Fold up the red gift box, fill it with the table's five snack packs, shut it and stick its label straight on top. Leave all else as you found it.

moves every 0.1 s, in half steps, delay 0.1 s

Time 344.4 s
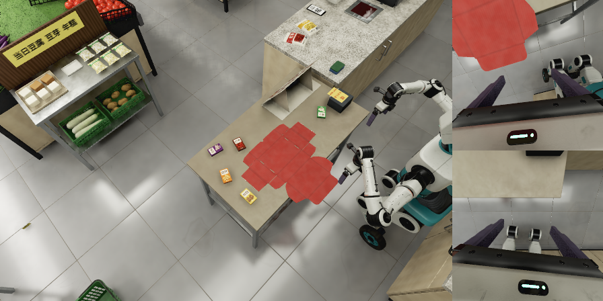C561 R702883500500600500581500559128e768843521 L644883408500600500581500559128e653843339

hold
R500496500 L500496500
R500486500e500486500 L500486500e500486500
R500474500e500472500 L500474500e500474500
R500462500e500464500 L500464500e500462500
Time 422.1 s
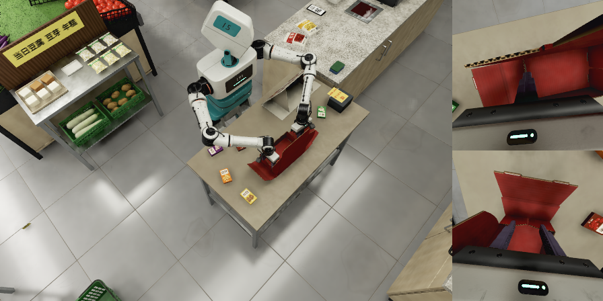C561 R538901439507600506433500575066e459821441 L587901474503598479423490437000e599818559

hold
L514476526506498501500
L527444555513498501500
L548442577519498504500e515460546
L564464590526496506500
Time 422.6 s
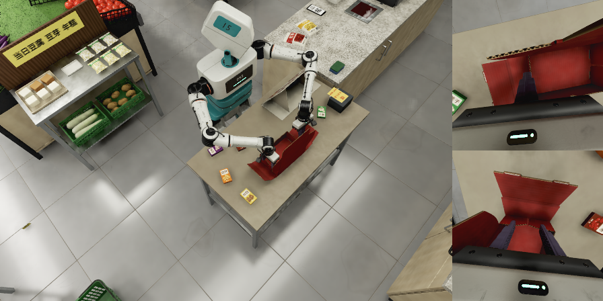C561 R538901439507600506433500575066e459821441 L590895480503599484423492436000e600815563

L573486588524496505500
L571508578517498502500
L554538555511498502500
L526554525504500501514
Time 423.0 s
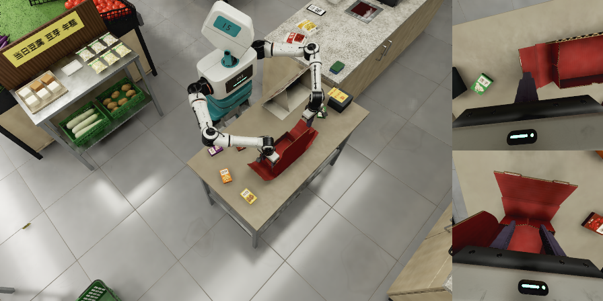C561 R538901439507600506433500575066e459821441 L604891498501600498425500434000e604812573

L477520479502500500509e494504475
L435474439500500502529e481478445
L425462433495500507500
L440474446490500510539
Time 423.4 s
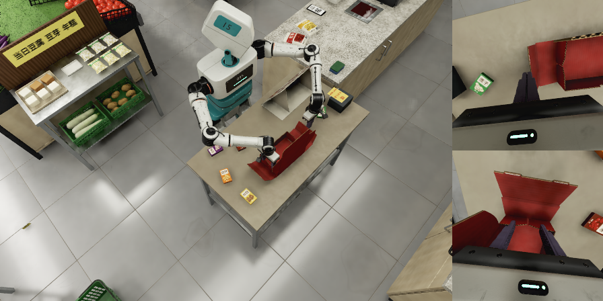C561 R538900439507600506433500575066e459820441 L601893496500600500425500434012e603813570

L460486458487500515500
L465498465486500518540
L469512470484500518540
L471520472484500518540
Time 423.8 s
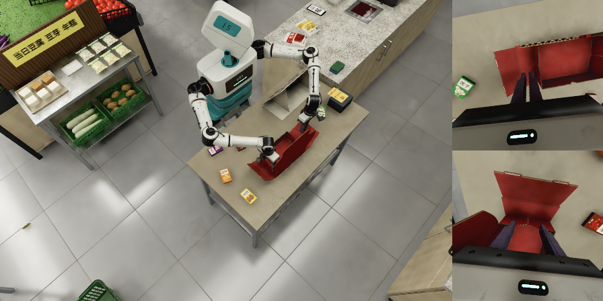C561 R538901439507600506433500575067e459821441 L590890487490599492426487434011e602814567

L476528475484500518540
L481534478486500518523
L479534478487500515500
L479528478490500510486
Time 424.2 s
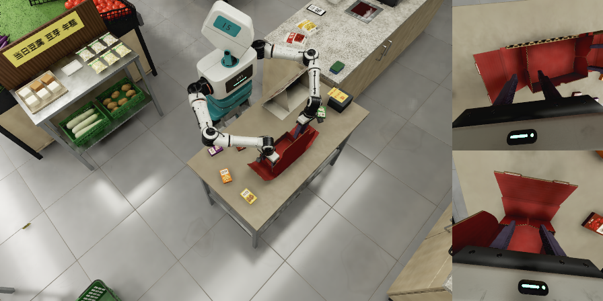C561 R538901439507600506433500575066e459821441 L585895482477595480429470437067e603821569

L481518482495500505500
L486510485498500502480
L494508491
L499506496500500500493e499494496
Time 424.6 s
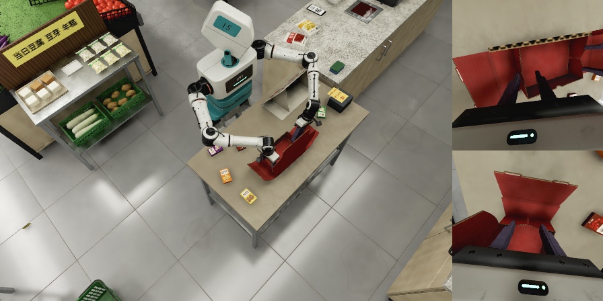C561 R538901439507600506433500575066e459821441 L580899478472593476431463438041e603825568

L504506499
L504506501500500500493
L507508505502500500500
L507506505503500497496
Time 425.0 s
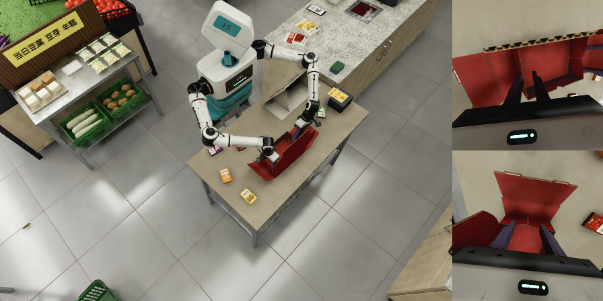C561 R538901439507600506433500575066e459821441 L580900478472593475430463438027e603824568

L507506503505500495500
L506506501505500493500
L504506501506500492500
L502506502510500491500
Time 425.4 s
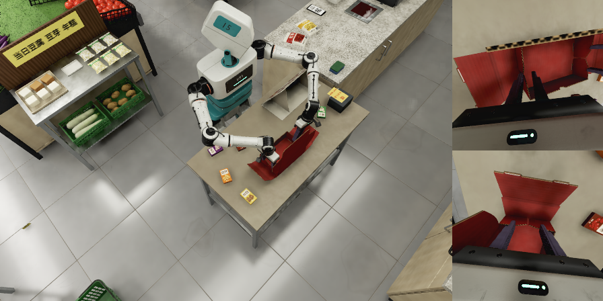C561 R538901439507600506433500575066e459821441 L582901479476594478429467437023e602823567

L502506500510500490500
L502510498510500490503
L502514498510500490500
L501520496510500490505
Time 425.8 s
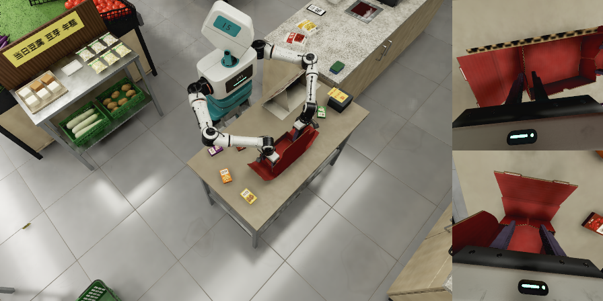C561 R538901439507600506433500575066e459821441 L582902479483597485427477435023e600822563

L499528494509500488500
L497534495511500487500
L497534495511500487500
L497532497510500490500
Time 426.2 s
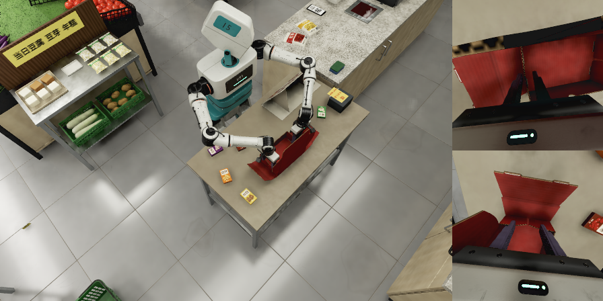C561 R538901439507600506433500575066e459821441 L581908479492599493426489434028e597822556

L499530496508500492500
L499524496506500492492
L502514500
L505506503503500497485
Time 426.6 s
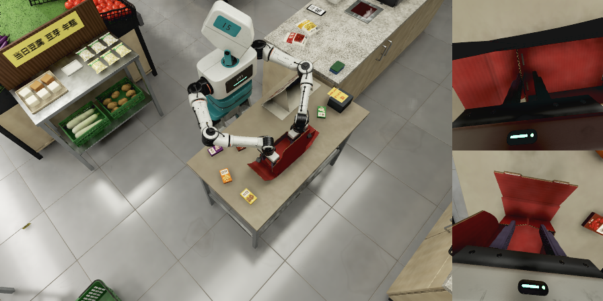C561 R538901439507600506433500575066e459821441 L581914478499600499425498434028e593824549

L507502503
L504502499500500500496e500490498
L504500501e503490503
L505498503
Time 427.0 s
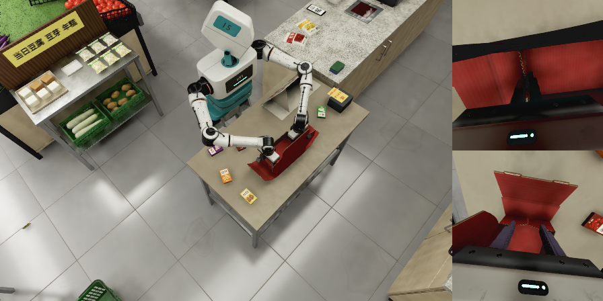C561 R538901439507600506433500575066e459821441 L582914479500600500425500433008e593823549

hold
L506500501
hold
L502502500500500500503
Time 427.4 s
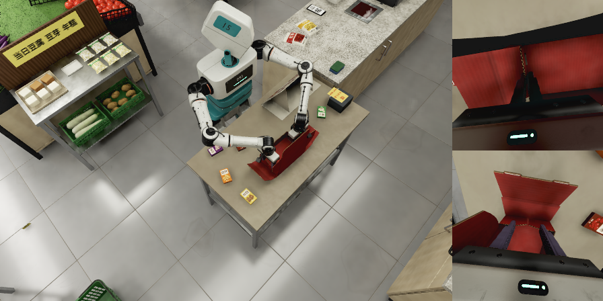C561 R538901439507600506433500575066e459821441 L582914480500600500425500434008e594823550

L502512500500500500503
L502520500502500500503
L500526498502500500503
L500526498500500500495
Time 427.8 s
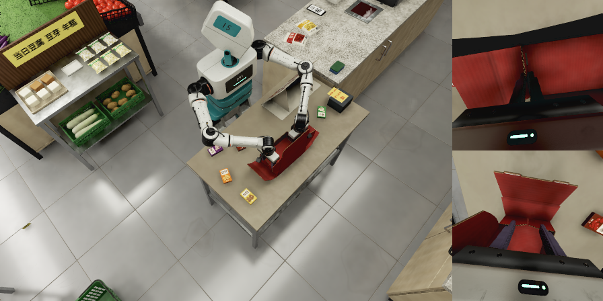C561 R538901439507600506433500575066e459821441 L583915480500600500425500434011e593824550

L497520497
hold
hold
hold
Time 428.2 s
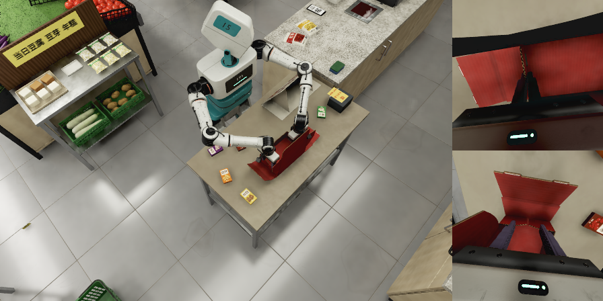C561 R538901439507600506433500575066e459821441 L582917480500600500425500434004e593825549

hold
L498508502500498500510
L495494505500496500500
L495456505
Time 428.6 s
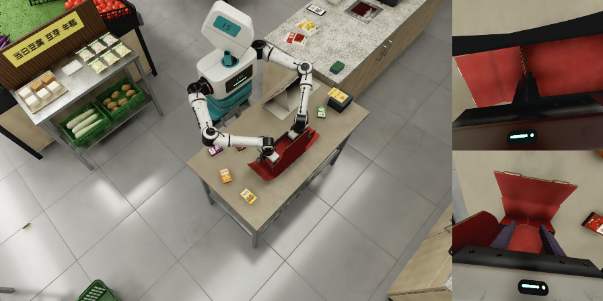C561 R538901439507600506433500575066e459821441 L582917480501600500426500433003e593825550

L503412503500498500507
L512398509e511440522
L523406519502500502493
L539420534
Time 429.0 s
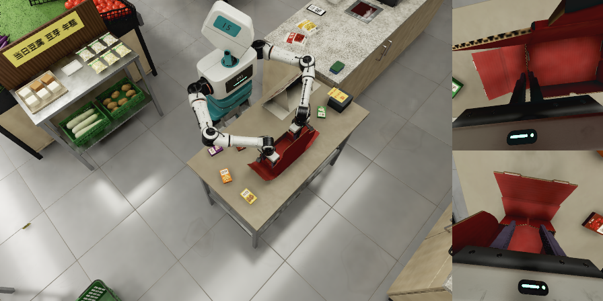C561 R538900439508600506433501575066e459821441 L583898482501600500427500432003e596816554

L554432547502500502495
L564444555
L564458557e521480565
L541478536e511486541
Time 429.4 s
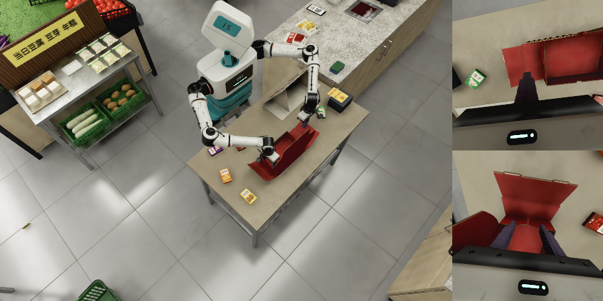C561 R538901439508600506433501575066e459821441 L595884493500600500427500432000e600809566

L515496511
hold
hold
hold
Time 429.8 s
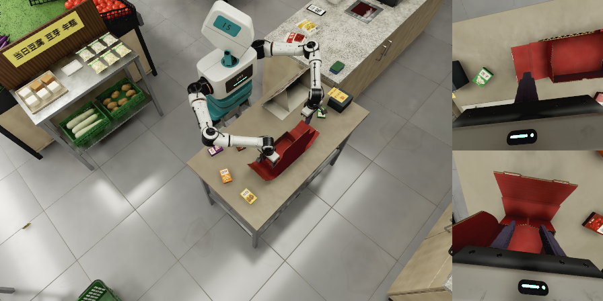C561 R538901439508600506433501575066e459820441 L599882496500600501427500432000e602807571

hold
hold
L503504497
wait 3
L536520523505502493500
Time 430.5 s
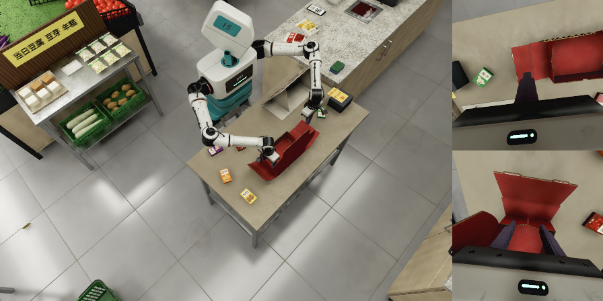C561 R538901439508600506433501575066e459820441 L599882496500600501427500432000e602807570

L570542548509504488500
L570566554511502487500
L553582543511500487500e505524505
L530588524510500490500e500526492
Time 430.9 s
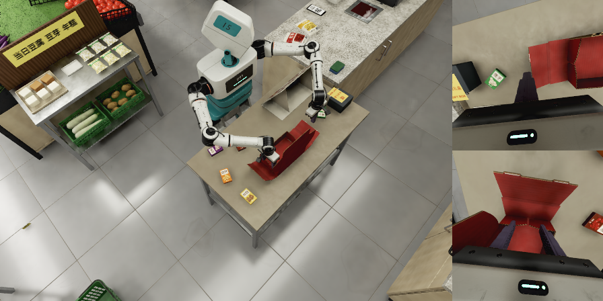C561 R538901439508600506433501575066e459820441 L611893506508599507426511433000e604811574

L510582506507500494500e498532482
L497552495e497524480
L491520488e496508484
L484500483498500500500
